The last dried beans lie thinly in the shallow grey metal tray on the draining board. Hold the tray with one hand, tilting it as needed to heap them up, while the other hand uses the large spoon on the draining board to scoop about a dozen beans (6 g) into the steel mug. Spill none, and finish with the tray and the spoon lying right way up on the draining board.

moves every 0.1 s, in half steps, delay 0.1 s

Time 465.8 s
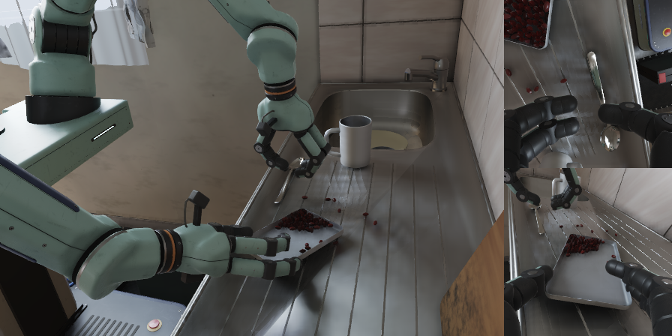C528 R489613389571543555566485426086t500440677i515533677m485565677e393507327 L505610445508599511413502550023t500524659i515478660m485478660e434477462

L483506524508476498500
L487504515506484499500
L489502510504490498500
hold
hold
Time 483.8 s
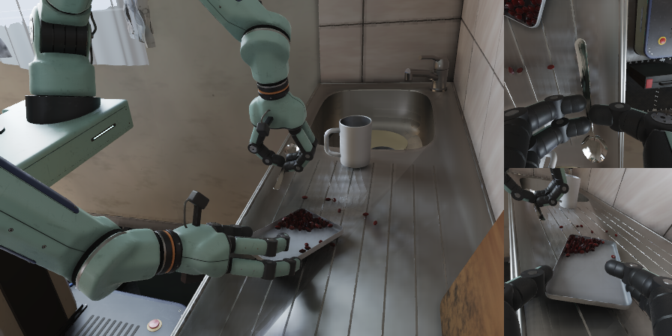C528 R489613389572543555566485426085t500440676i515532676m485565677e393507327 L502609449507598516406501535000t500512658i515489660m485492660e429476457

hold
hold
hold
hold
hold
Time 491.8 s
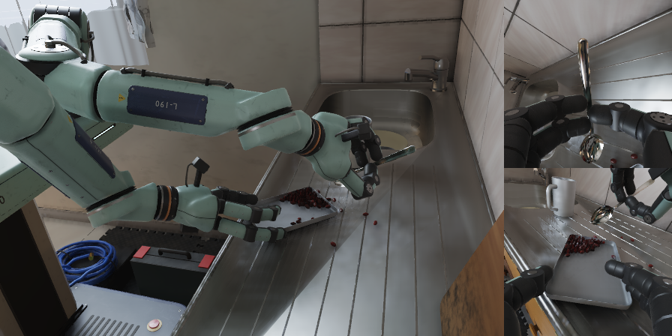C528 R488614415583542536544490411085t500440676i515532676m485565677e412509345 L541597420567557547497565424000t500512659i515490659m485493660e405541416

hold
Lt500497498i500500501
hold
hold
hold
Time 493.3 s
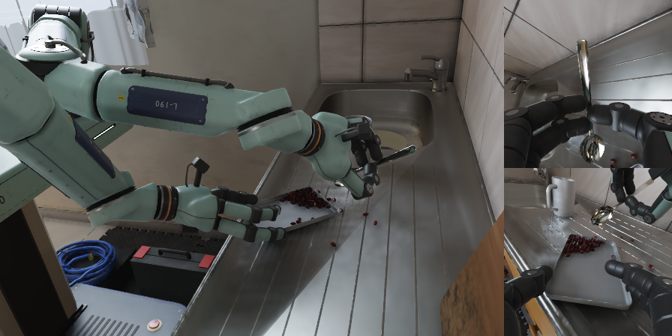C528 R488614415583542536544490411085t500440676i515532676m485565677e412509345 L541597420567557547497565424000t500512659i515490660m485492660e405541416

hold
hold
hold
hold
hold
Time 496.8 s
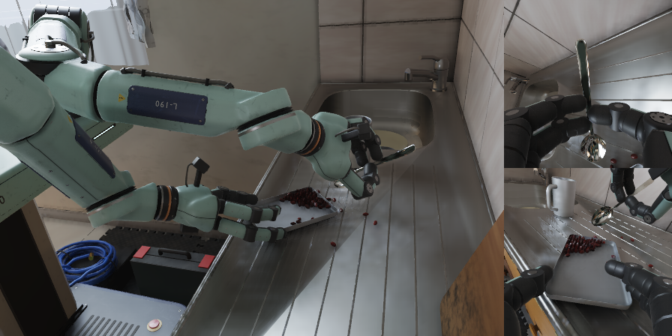C528 R488614415583542536544490411085t500440676i515532676m485565677e412509345 L541597420567557547497565424000t500512659i515490661m485492660e405541416

hold
hold
hold
hold
hold
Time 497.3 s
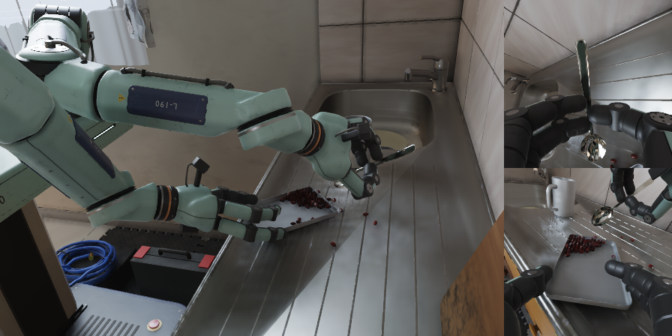C528 R488614415583542536544490411085t500440676i515532676m485565677e412509345 L541597420567557547497565424000t500512659i515490661m485492660e405541416

hold
hold
hold
hold
hold
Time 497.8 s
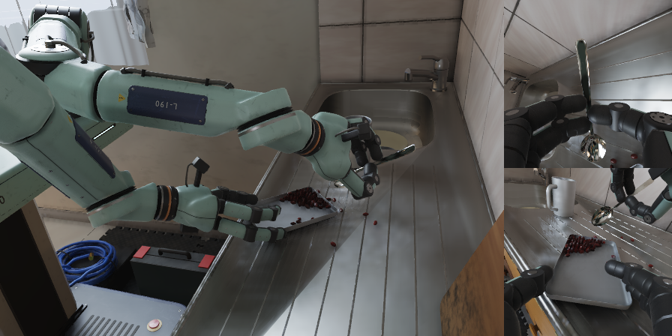C528 R488614415583542536544490411085t500440676i515532676m485565677e412509345 L541597420567557547497565424000t500512659i515490661m485492660e405541416

hold
hold
hold
hold
hold
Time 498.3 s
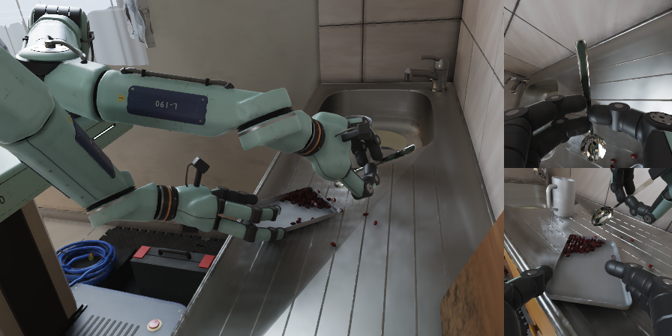C528 R488614415583542536544490411085t500440676i515532676m485565677e412509345 L541597420567557547497565424000t500512659i515490661m485492660e405541416

hold
hold
hold
hold
hold
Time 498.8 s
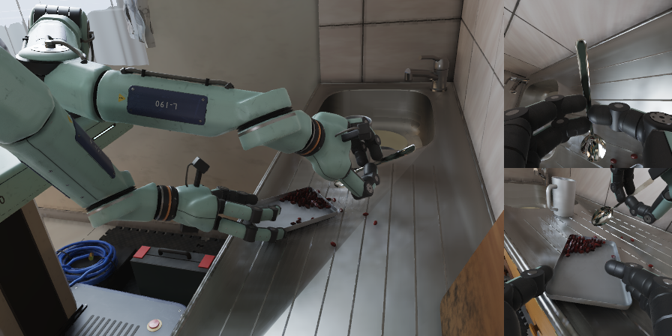C528 R488614415583542536544490411085t500440676i515532676m485565677e412509345 L541597420567557547497565424000t500512659i515490661m485492660e405541416

hold
hold
hold
hold
hold
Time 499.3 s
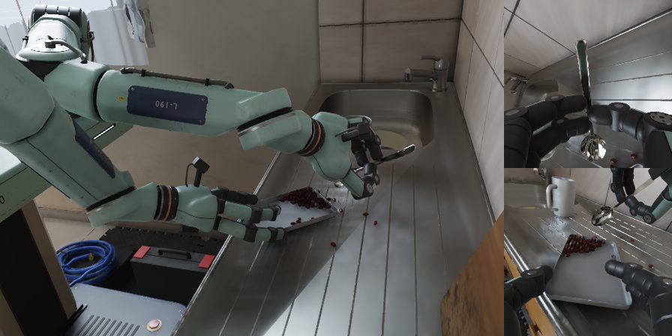C528 R488614415583542536544490411085t500440676i515532676m485565677e412509345 L541597420567557547497565424000t500512659i515490661m485492660e405541416

hold
hold
hold
hold
hold
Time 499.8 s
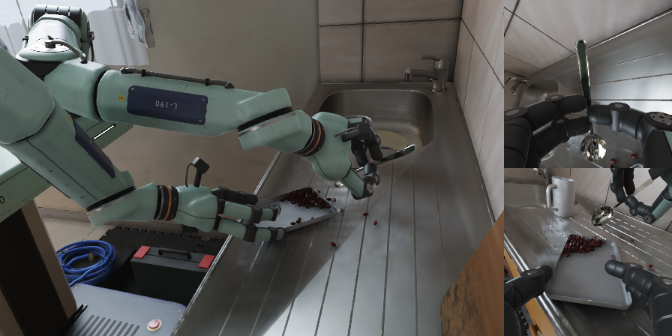C528 R488614415583542536544490411085t500440676i515532676m485565677e412509345 L541597420567557547497565424000t500512659i515490661m485492660e405541416

hold
hold
hold
hold
hold
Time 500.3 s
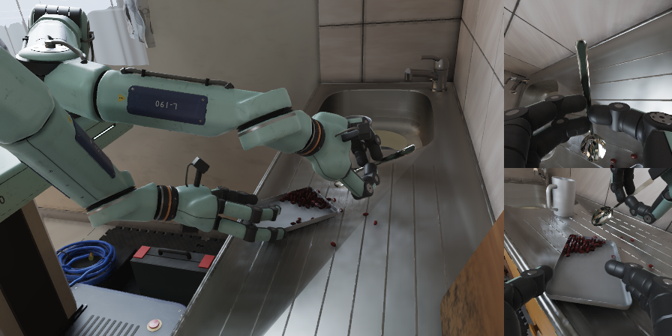C528 R488614415583542536544490411085t500440676i515532676m485565677e412509345 L541597420567557547497565424000t500512659i515490661m485492660e405541416

hold
hold
hold
hold
hold
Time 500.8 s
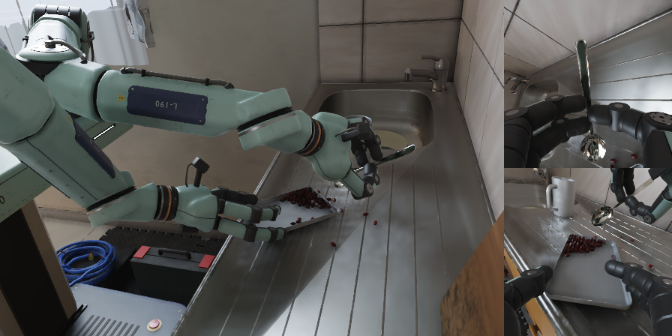C528 R488614415583542536544490411085t500440676i515532676m485565677e412509345 L541597420567557547497565424000t500512659i515490661m485492660e405541416

hold
hold
hold
hold
hold
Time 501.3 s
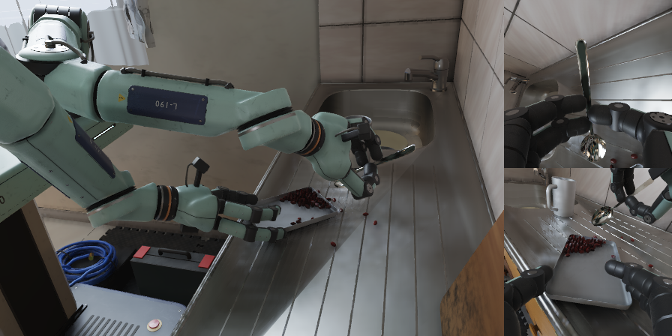C528 R488614415583542536544490411085t500440676i515532676m485565677e412509345 L541597420567557547497565424000t500512659i515490661m485492660e405541416

hold
hold
hold
hold
hold
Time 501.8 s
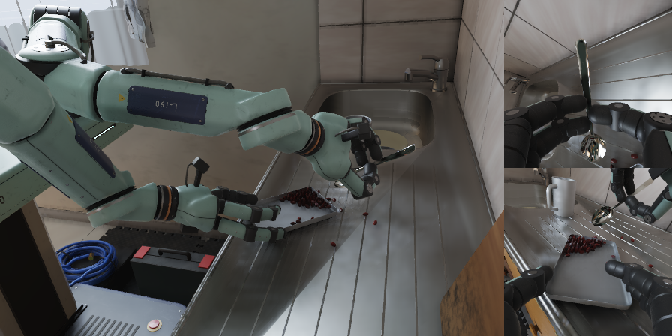C528 R488614415583542536544490411085t500440676i515532676m485565677e412509345 L541597420567557547497565424000t500512659i515490661m485492660e405541416

hold
hold
hold
hold
hold
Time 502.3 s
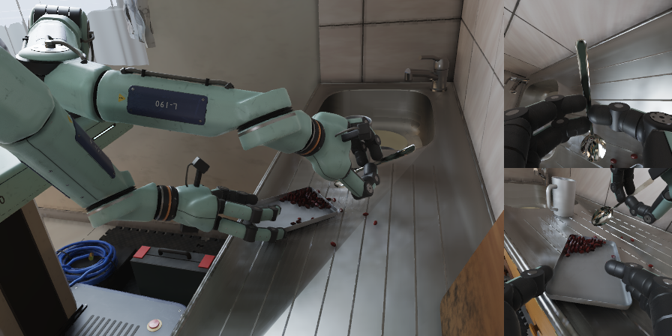C528 R488614415583542536544490411085t500440676i515532676m485565677e412509345 L541597420567557547497565424000t500512659i515490661m485492660e405541416

hold
hold
hold
hold
hold
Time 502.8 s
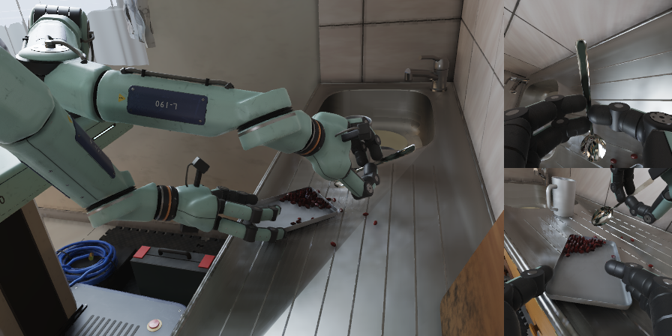C528 R488614415583542536544490411085t500440676i515532676m485565677e412509345 L541597420567557547497565424000t500512659i515490661m485492660e405541416

hold
hold
hold
hold
hold
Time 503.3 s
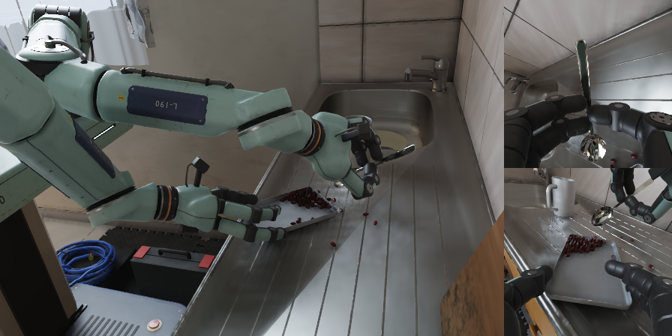C528 R488614415583542536544490411085t500440676i515532676m485565677e412509345 L541597420567557547497565424000t500512659i515490661m485492660e405541416

hold
hold
hold
hold
hold
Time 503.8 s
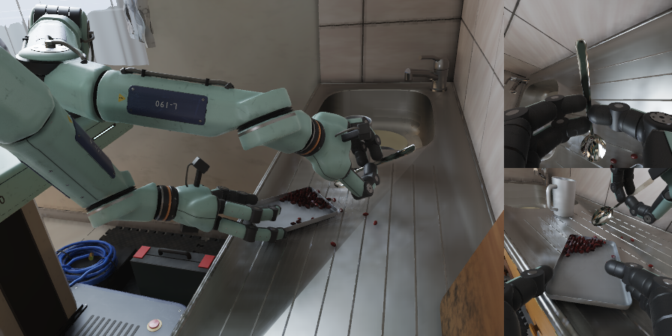C528 R488614415583542536544490411085t500440676i515532676m485565677e412509345 L541597420567557547497565424000t500512659i515490661m485492660e405541416

hold
hold
hold
hold
hold
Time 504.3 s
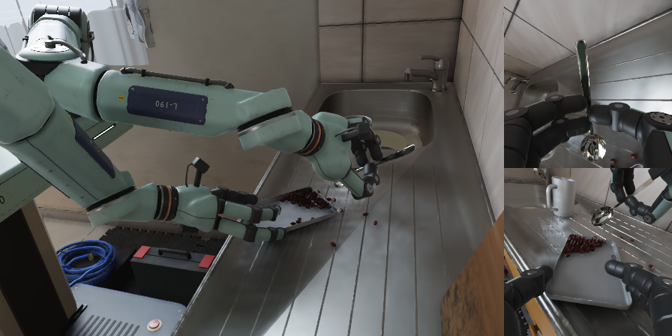C528 R488614415583542536544490411085t500440676i515532676m485565677e412509345 L541597420567557547497565424000t500512659i515490661m485492660e405541416

hold
hold
hold
hold
hold
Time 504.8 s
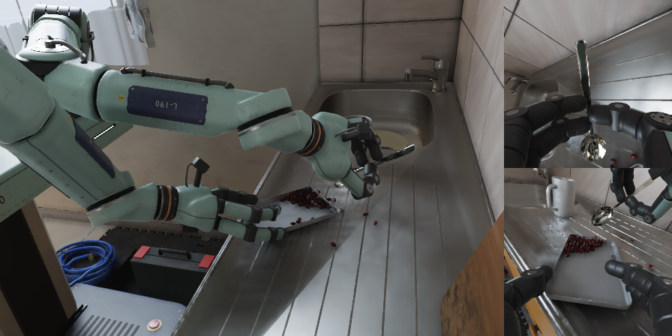C528 R488614415583542536544490411085t500440676i515532676m485565677e412509345 L541597420567557547497565424000t500512659i515490661m485492660e405541416

hold
hold
hold
hold
hold
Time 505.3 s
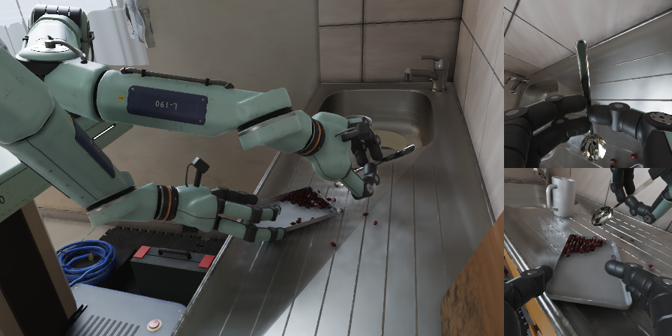C528 R488614415583542536544490411085t500440676i515532676m485565677e412509345 L541597420567557547497565424000t500512659i515490661m485492660e405541416

hold
hold
hold
hold
hold
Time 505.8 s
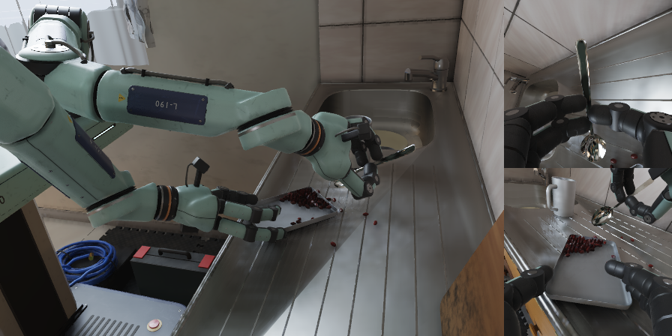C528 R488614415583542536544490411085t500440676i515532676m485565677e412509345 L541597420567557547497565424000t500512659i515490661m485492660e405541416

hold
hold
hold
hold
hold
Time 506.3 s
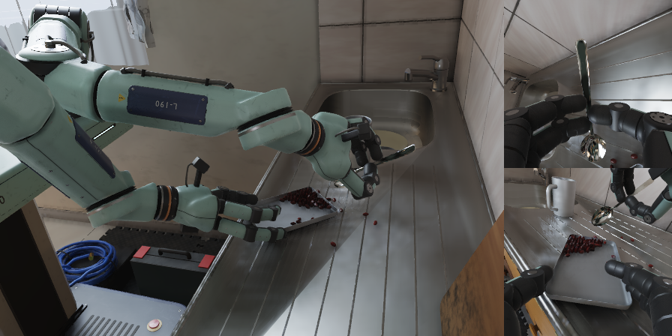C528 R488614415583542536544490411085t500440676i515532676m485565677e412509345 L541597420567557547497565424000t500512659i515490661m485492660e405541416

hold
hold
hold
L495508503497502499500
L495520503497506499500
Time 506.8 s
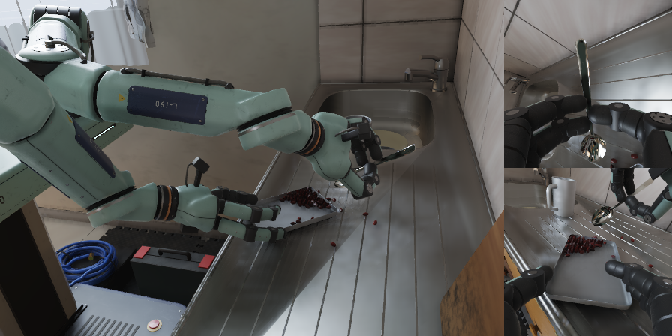C528 R488614415583542536544490411085t500440676i515532676m485565677e412509345 L541597420568557546497565424000t500512659i515490661m485492660e404541416

L493528504497508499500e542522517
L492530502496508497500e539520517
L491522500e546522517
L491516500
L489510501
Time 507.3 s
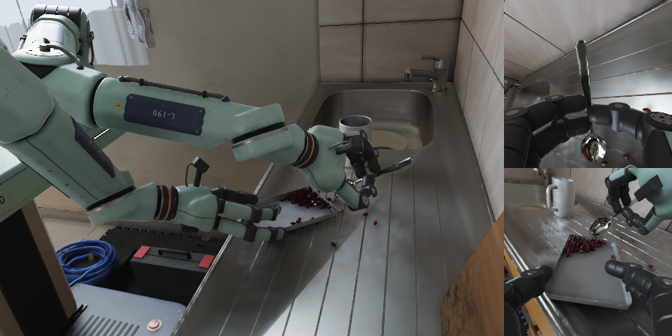C528 R488614415583542536544490411085t500440676i515532676m485565677e412509345 L540604419571557542494563423000t500512659i515490661m485492660e402541415

L487502500
L483500497
L483500497t500497498e545510516
L486500498e544508517
L490500498t500497497i500502498e549506518
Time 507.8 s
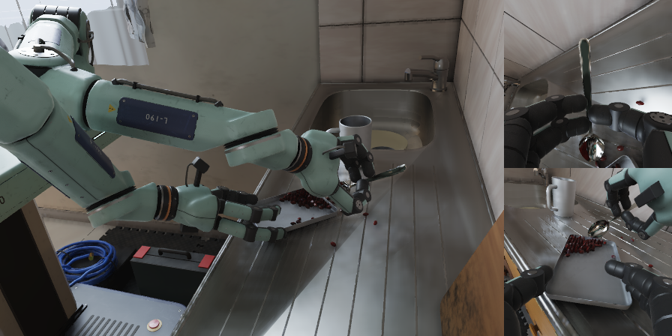C528 R488614415583542536544490411085t500440676i515532676m485565677e412509345 L537604418571557542494563423000t500512659i515490660m485492661e399541414

Le552514519
L496498502
Li500501499
hold
hold
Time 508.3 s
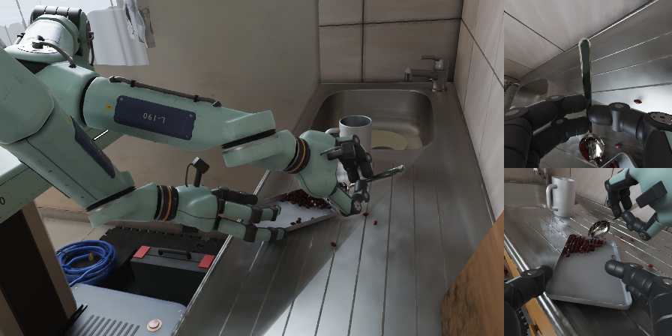C528 R488614415583542536544490411085t500440676i515532676m485565677e412509345 L537605418571557542494563423000t500512658i515490660m485492660e399540414

hold
hold
hold
hold
hold
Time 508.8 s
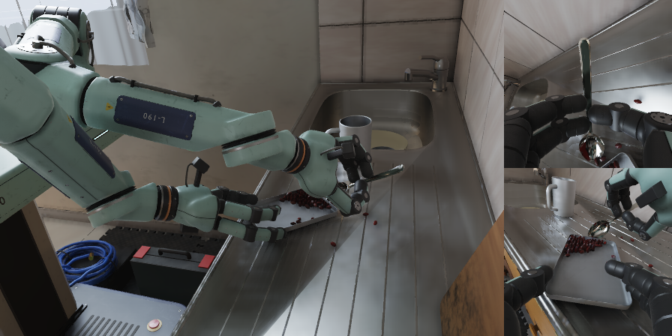C528 R488614415583542536544490411085t500440676i515532676m485565677e412509345 L537605418571557542494563423000t500512658i515490660m485492660e399540414

hold
hold
hold
hold
L495500503
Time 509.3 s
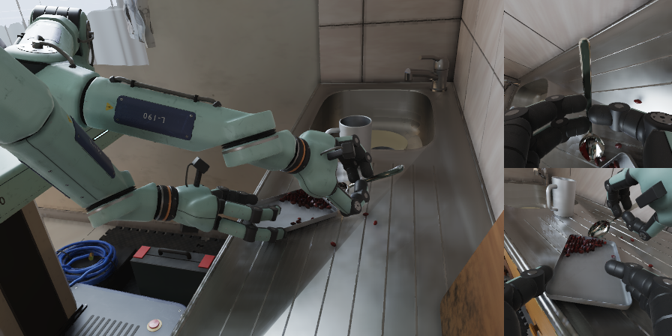C528 R488614415583542536544490411085t500440676i515532676m485565677e412509345 L537605418571557542494563423000t500512658i515490660m485492660e399540414

L494500501
L490500498t500496498i500500501m500503499
L488500497
L488498497
L488498499
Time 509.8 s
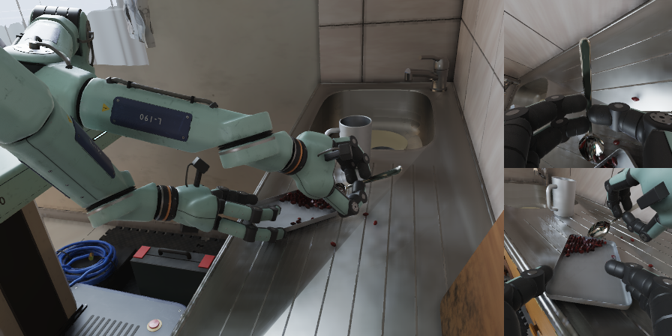C528 R488614415583542536544490411085t500440676i515532676m485565677e412509345 L535605417571557542494564423000t500511659i515490660m485491661e397540414

L490500498
L492500497
hold
hold
hold
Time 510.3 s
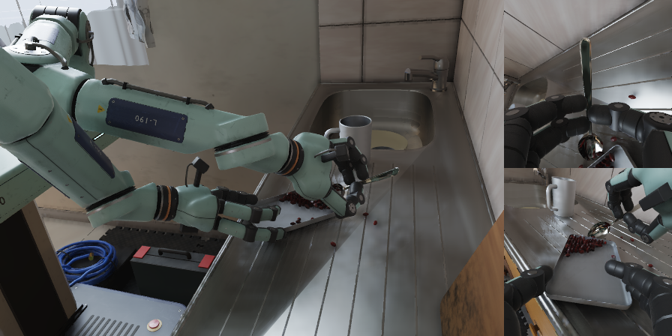C528 R488614415583542536544490411085t500440676i515532676m485565677e412509345 L534605416571557542494564423000t500512659i515490660m485491661e397540413

hold
hold
hold
hold
hold
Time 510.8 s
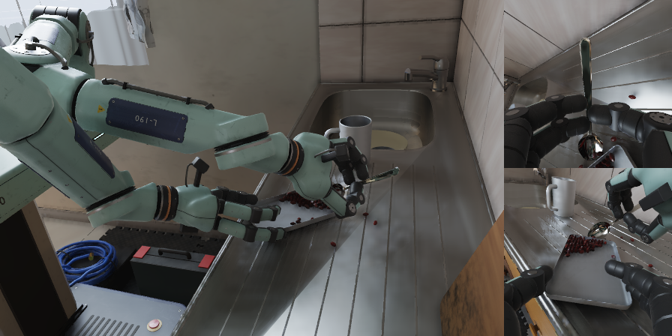C528 R488614415583542536544490411085t500440676i515532676m485565677e412509345 L534605416571557542494564423000t500512659i515490660m485491661e397540413

hold
hold
hold
hold
hold
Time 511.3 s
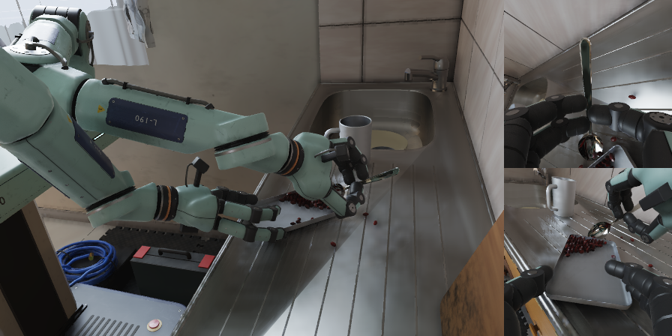C528 R488614415583542536544490411085t500440676i515532676m485565677e412509345 L534605416571557542494564423000t500512659i515490660m485492661e397540413

hold
Lm500504498
hold
hold
hold
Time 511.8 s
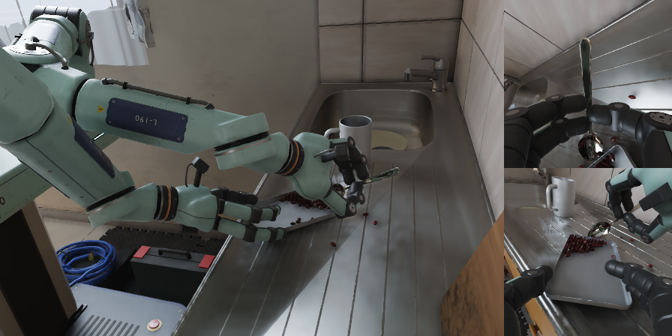C528 R488614415583542536544490411085t500440676i515532676m485565677e412509345 L534605416571557542494564423000t500512659i515490660m485492661e397540413

hold
hold
hold
hold
hold
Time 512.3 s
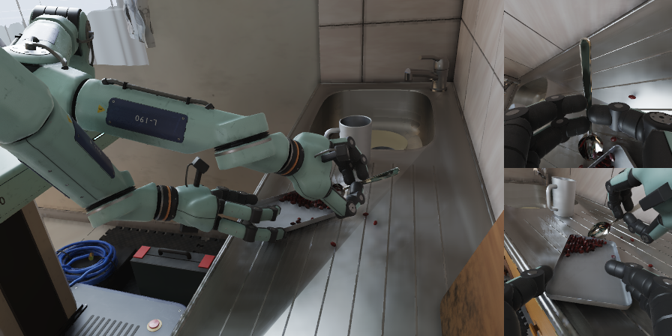C528 R488614415583542536544490411085t500440676i515532676m485565677e412509345 L534605416571557542494564423000t500512659i515490660m485492661e397540413

hold
hold
hold
hold
hold
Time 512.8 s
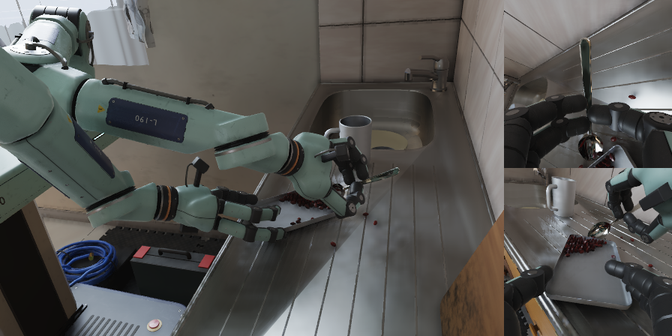C528 R488614415583542536544490411085t500440676i515532676m485565677e412509345 L534605416571557542494564423000t500512659i515490660m485492661e397540413

hold
hold
hold
hold
hold
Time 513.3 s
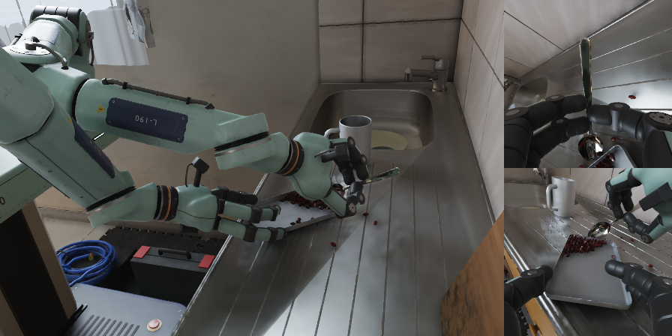C528 R488614415583542536544490411085t500440676i515532676m485565677e412509345 L534605416571557542494564423000t500512659i515490660m485492661e397540413

hold
hold
hold
hold
hold
